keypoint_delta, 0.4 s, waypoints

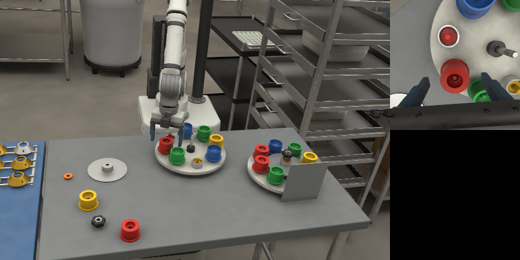R -27 827 1265, 0 100 0, 98 0 -21, 94. Base. Camera 912, 5 52 85, 100 -10 0

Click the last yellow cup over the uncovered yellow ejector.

R466473458503501510497501489 B500500500
